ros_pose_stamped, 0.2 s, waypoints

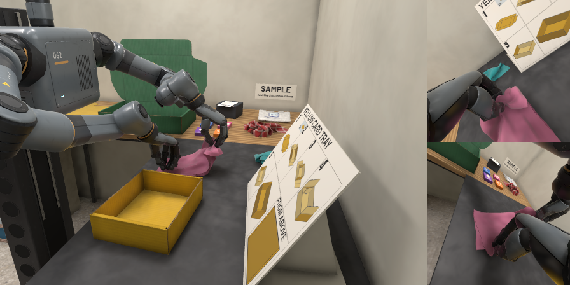R 391 6 41, 2 4 -100, 54 84 4, 0, tips 14 40 123, 24 49 124, 6 51 124, -13 51 121. L 543 76 99, -1 0 -100, -100 -10 1, 0, tips 17 -40 122, 24 -58 124, 6 -55 125, -13 -52 121. Base. Camera 680 -813 444, -14 92 -35, 99 16 1
right_pose: {position: {x: 0.3914, y: 0.0060, z: 0.0412}, orientation: {x: 0.280, y: 0.960, z: 0.022, w: 0.005}}
right_gripper: {position: 0.0000}
right_thumb: {thumb_x: 0.0140, thumb_y: 0.0397, thumb_z: 0.1232}
right_index: {index_x: 0.0236, index_y: 0.0489, index_z: 0.1244}
right_middle: {middle_x: 0.0056, middle_y: 0.0507, middle_z: 0.1243}
right_ring: {ring_x: -0.0130, ring_y: 0.0515, ring_z: 0.1212}
left_pose: {position: {x: 0.5428, y: 0.0764, z: 0.0985}, orientation: {x: 0.741, y: -0.671, z: -0.002, w: 0.002}}
left_gripper: {position: 0.0000}
left_thumb: {thumb_x: 0.0172, thumb_y: -0.0402, thumb_z: 0.1219}
left_index: {index_x: 0.0245, index_y: -0.0576, index_z: 0.1239}
left_middle: {middle_x: 0.0056, middle_y: -0.0555, middle_z: 0.1247}
left_ring: {ring_x: -0.0130, ring_y: -0.0516, ring_z: 0.1212}
base: {forward: 0.0000, left: 0.0000, turn_left: 0.000}

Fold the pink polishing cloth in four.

right_pose: {position: {x: 0.3912, y: 0.0061, z: 0.0414}, orientation: {x: 0.280, y: 0.959, z: 0.028, w: 0.006}}
right_thumb: {thumb_x: 0.0149, thumb_y: 0.0425, thumb_z: 0.1223}
right_index: {index_x: 0.0236, index_y: 0.0528, index_z: 0.1243}
right_middle: {middle_x: 0.0056, middle_y: 0.0511, middle_z: 0.1240}
right_ring: {ring_x: -0.0126, ring_y: 0.0516, ring_z: 0.1212}
left_pose: {position: {x: 0.5412, y: 0.0755, z: 0.1064}, orientation: {x: 0.741, y: -0.672, z: -0.002, w: 0.002}}
left_gripper: {position: 0.0003}
left_thumb: {thumb_x: 0.0176, thumb_y: -0.0461, thumb_z: 0.1199}
left_index: {index_x: 0.0245, index_y: -0.0523, index_z: 0.1221}
left_middle: {middle_x: 0.0056, middle_y: -0.0525, middle_z: 0.1234}
left_ring: {ring_x: -0.0132, ring_y: -0.0521, ring_z: 0.1211}
